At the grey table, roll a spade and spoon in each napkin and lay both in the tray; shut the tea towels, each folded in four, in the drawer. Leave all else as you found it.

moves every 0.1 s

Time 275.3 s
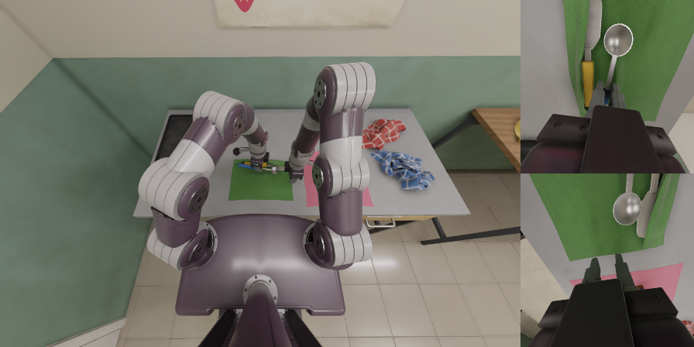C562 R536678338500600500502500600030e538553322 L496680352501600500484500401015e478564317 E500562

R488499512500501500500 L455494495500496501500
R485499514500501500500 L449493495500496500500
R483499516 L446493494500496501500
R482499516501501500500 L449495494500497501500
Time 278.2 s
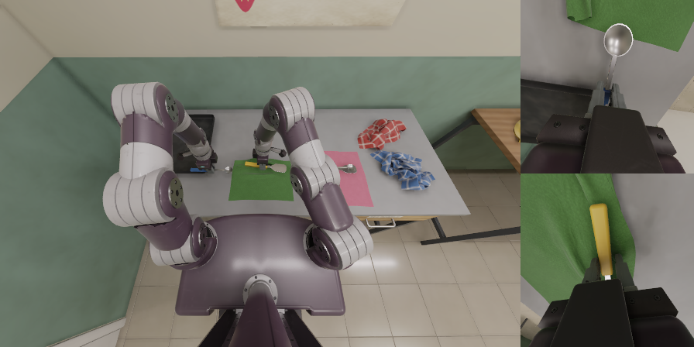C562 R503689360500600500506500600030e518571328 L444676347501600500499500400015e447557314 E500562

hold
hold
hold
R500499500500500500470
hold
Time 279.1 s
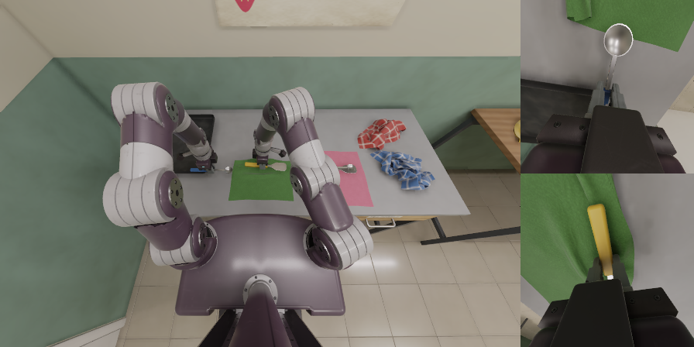C562 R503689360500600500506500600021e518571328 L444676347501600500499500400015e447557314 E500562

R501500499
hold
R501499498
R501498498
R500496497
R500495496
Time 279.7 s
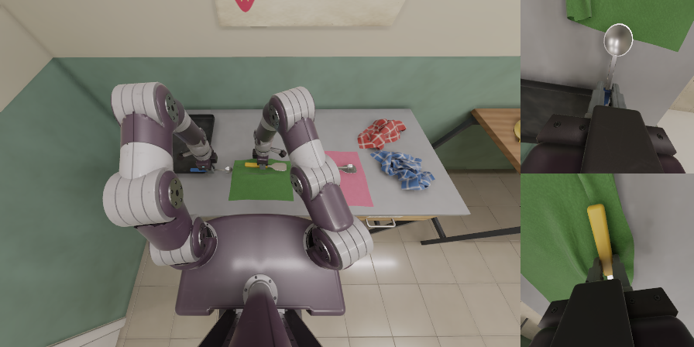C562 R503688359500600500506500600021e518570328 L444676347501600500499500400015e447557314 E500562

R499495494
R498495492
R498496491500499500500
R498496492500498500500
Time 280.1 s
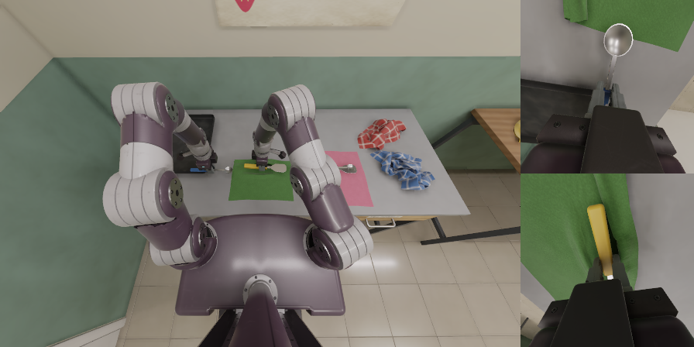C562 R502687357500600500506500600021e517568326 L444676347501600500499500400015e447557314 E500562

R498497494
hold
hold
R501499499
hold
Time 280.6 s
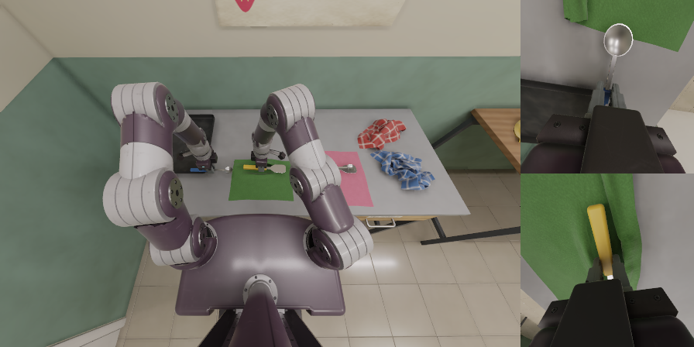C562 R502686355500600500505500600021e517567325 L444676347501600500499500400015e447557314 E500562

R499499495500499500500
R497499489500498500500
R496500485500498500500
R496501484500498500500
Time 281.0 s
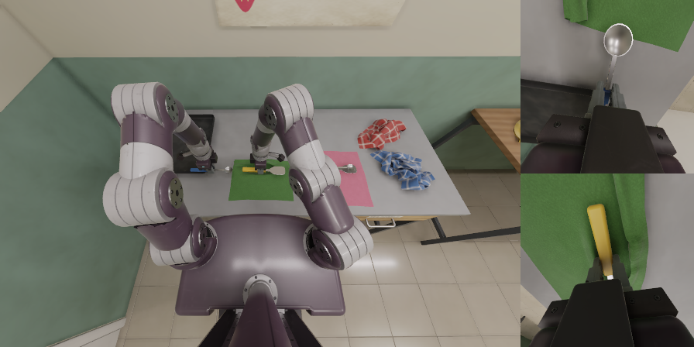C562 R501686351500600500503500600021e515566324 L444676347501600500499500400015e447557314 E500562

R497501488
R499503492
R500504496
R500504498
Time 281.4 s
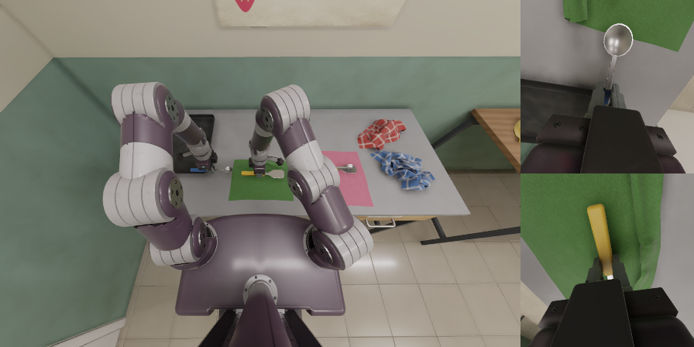C562 R500687348500600500501500600021e513566323 L444676347501600500499500400015e447557315 E500562

R500502499
hold
R501499499500499500505
R501499499
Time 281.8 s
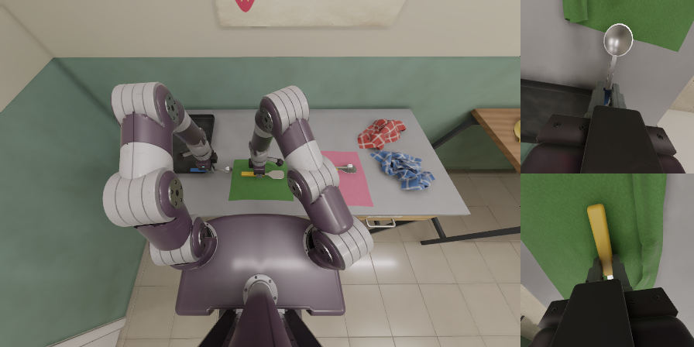C562 R500689348500600500501500600021e513567324 L444676347501600500499500400015e447557315 E500562

R501499499500500500513
hold
hold
hold
R501495499
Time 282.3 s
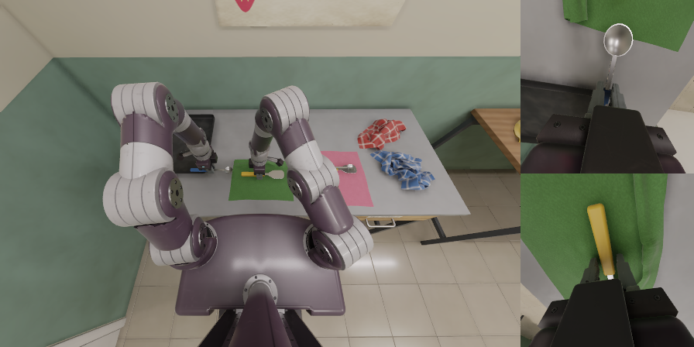C562 R500689348501600500501500600034e513567324 L444676347501600500499500400015e447557315 E500562

R501488499
R502482499
R503479498
R502483498
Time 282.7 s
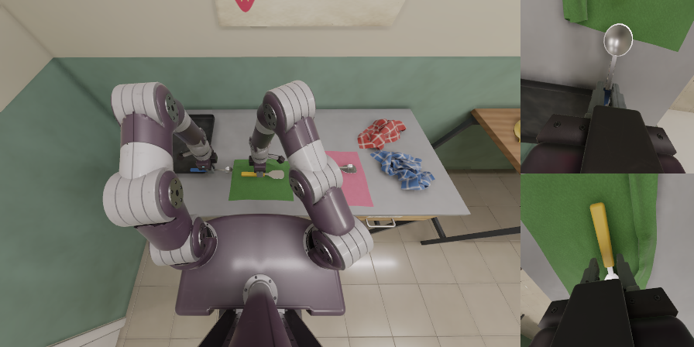C562 R500682348500600500501500600034e515561321 L444676347501600500499500400015e447557315 E500562

R501492499
hold
hold
R511498495 L505499500
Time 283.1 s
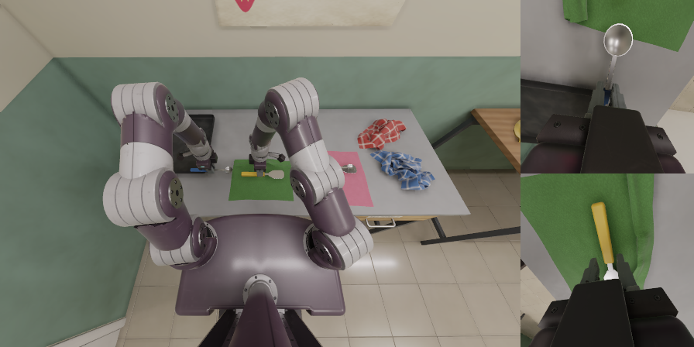C562 R500680348501600500501500600034e516560320 L444676347501600500499500400015e447557315 E500562

R522497491501500500497 L510498500
R531496487 L515498500
R537495484500500500500 L519499500
R538496483 L523499500
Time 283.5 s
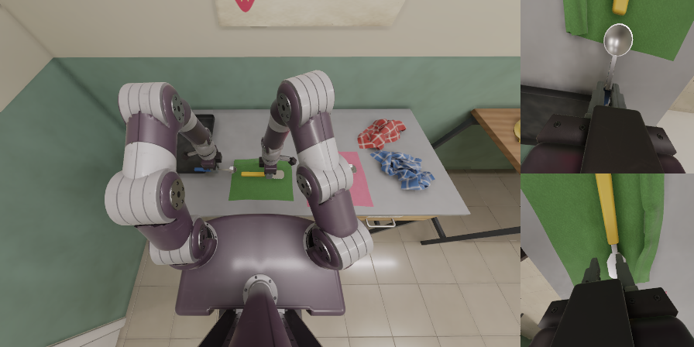C562 R513678342500600501501499600031e523555319 L450676348500600500499500400015e451557315 E500562

R536497483 L524499500
R531497482 L525499500
R524498482 L527499499
R517499483500500500497 L529500499
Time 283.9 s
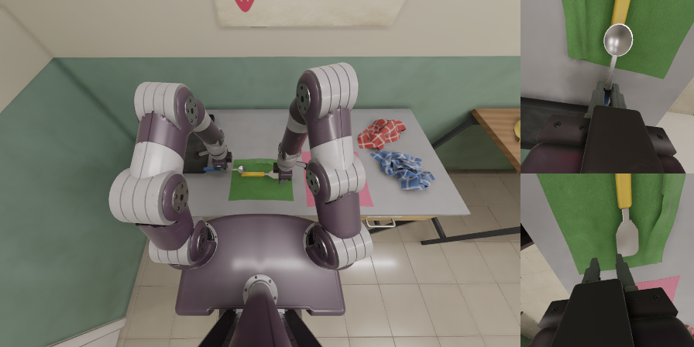C562 R526677335500600501501499600031e530552319 L461676348500600500499500400015e458557315 E500562

R512499484 L532501499
R509500484 L537502499
R508501484 L540504499
R507502484 L543505499
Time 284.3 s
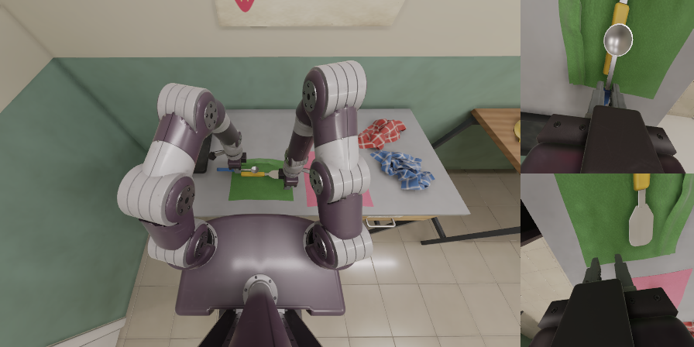C562 R530678328500600501501499600028e533551319 L477678348500600500499500400015e467559315 E500562

R506502484 L544505498
R505502485 L542505498
R504502486500500500497 L538505499
R503502489 L531504499
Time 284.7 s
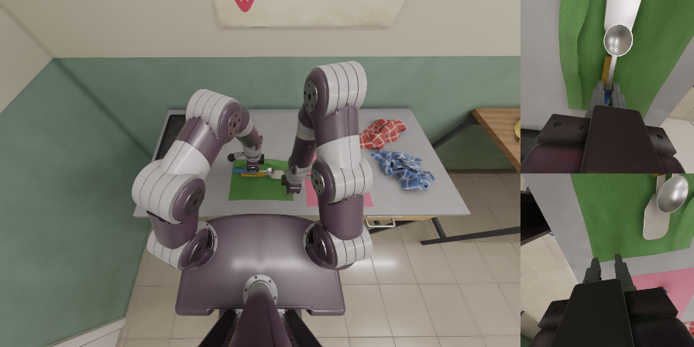C562 R532679322500600501501499600025e533552319 L494680348499600500499500400015e478563315 E500562

R501501492 L524503499
R500500495 L513502499
Re508503464
hold
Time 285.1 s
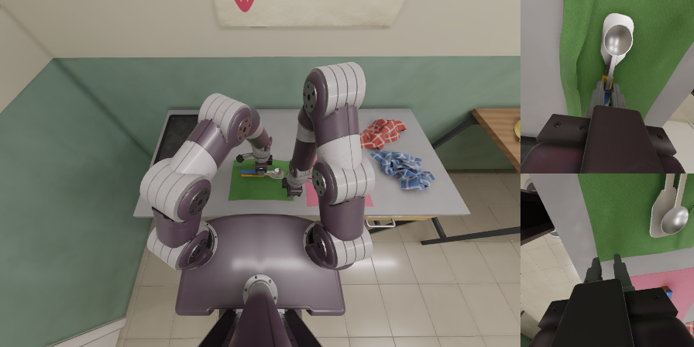C562 R533679320500600501501499600025e533552319 L501681348500600500499500400015e482565315 E500562

hold
hold
hold
L500501499
L500504499
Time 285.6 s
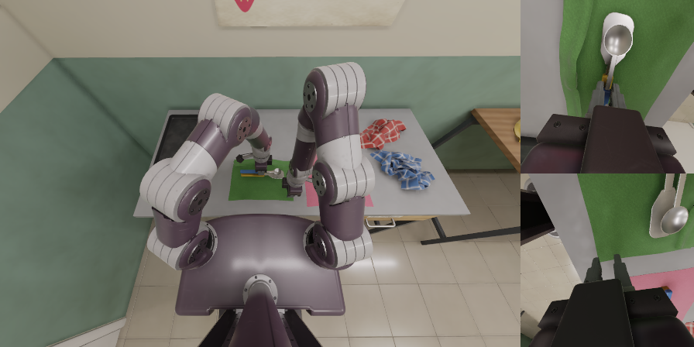C562 R533679320500600501501499600025e533552320 L501682348500600500499500400015e482565315 E500562

L500506499
L500507499
L500506499
L499503499
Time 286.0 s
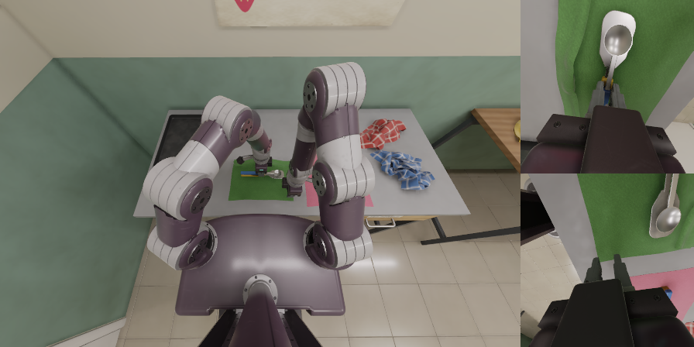C562 R533679320500600501501499600025e533552319 L501685348500600500499500400015e483568316 E500562

L499501499
L499501499500500500509
hold
L499501499500500500513
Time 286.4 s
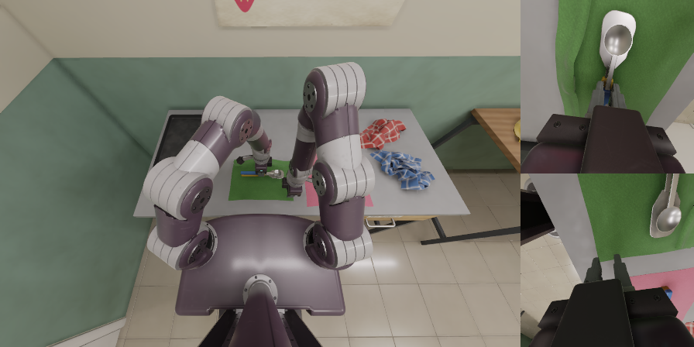C562 R533679320500600501501499600025e533552320 L501685348500600500499500400015e483568317 E500562

hold
L500499499
L500494498
L499488498
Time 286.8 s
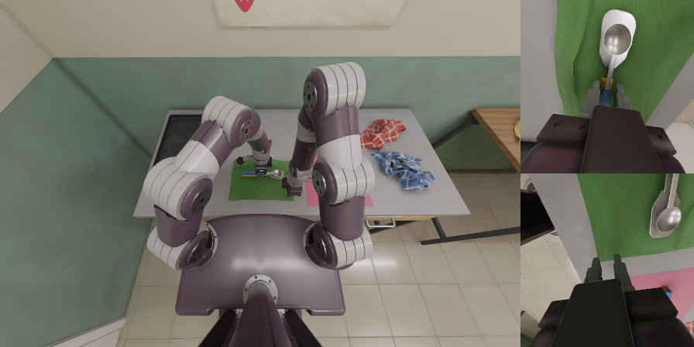C562 R533679320500600501501499600025e533552319 L501685347500600500499500400028e483567316 E500562

L498484499
L498484499
L499490499
hold
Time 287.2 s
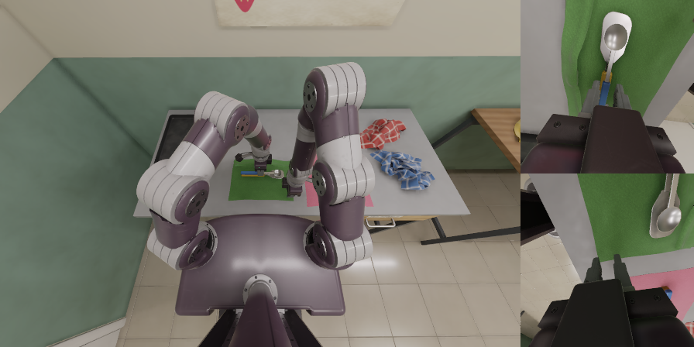C562 R533679320500600501501499600025e533552320 L501679347500600500499500400028e481563314 E500562

L500499499
hold
L498499498
L491500491
R499500499 L482500483
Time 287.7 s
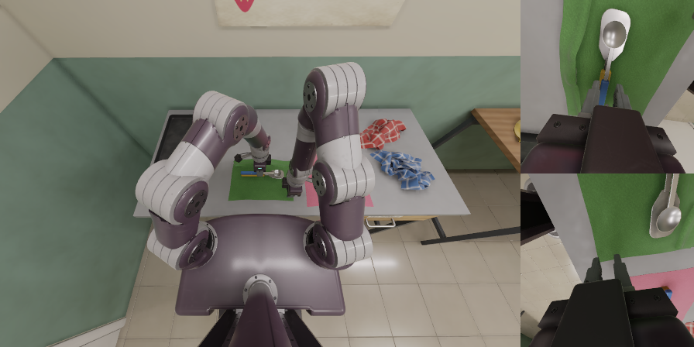C562 R533679320500600501501499600025e533552319 L499679346500600500499500400028e480562313 E500562

R498501498 L474500476
R497502498 L469500471
R497502499 L467500469
R498503499 L467501469
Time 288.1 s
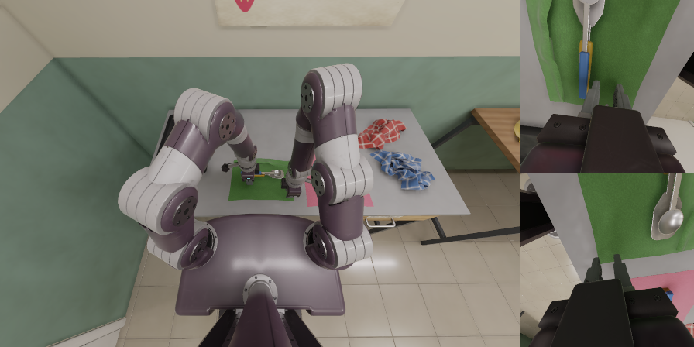C562 R532680320500600501501499600025e532553320 L486679334501600501499501400028e474557309 E500562

R498503498 L471502472
R497503498 L476502475
R497505499 L481505479
R496506499 L485509483
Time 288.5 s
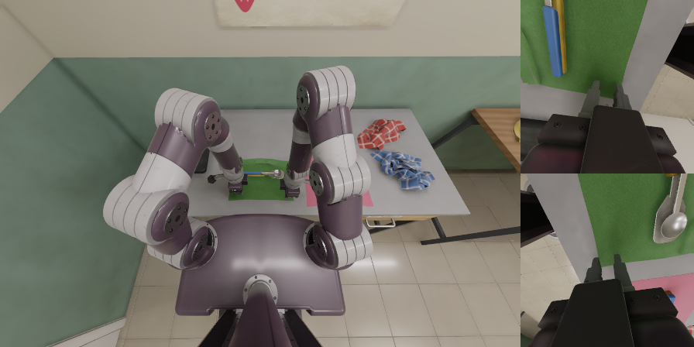C562 R531682320500600501501499600025e530555322 L476681324501600501499501400028e469556307 E500562

R496506498 L489511486
R497505498 L492510490
R499503498 L496506494
hold
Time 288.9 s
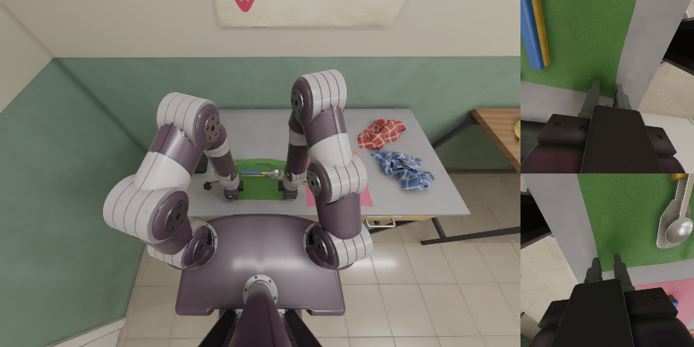C562 R529685319500600501501499600025e528558323 L472685320500600500499500400028e468559308 E500562

hold
L500499499
hold
hold
R500501500 L500501499
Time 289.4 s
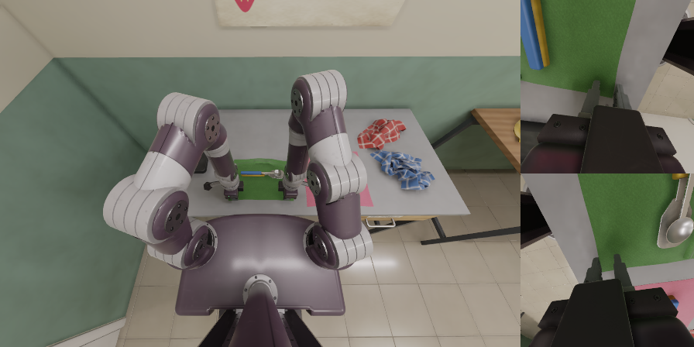C562 R529685319500600501501499600025e528558323 L472685320500600500499500400028e468559308 E500562

R500503500 L500504499
R500506499 L501506500
R500507499 L501506500
R500507499 L500507499
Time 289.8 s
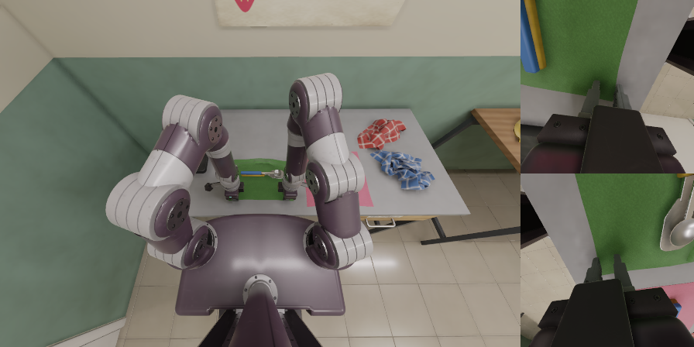C562 R529688319500600501501499600025e528560325 L472688320500600500499500400028e468561310 E500562

R500506499 L500507499
R500505499 L500505499
R500504499 L500503499
L500502499
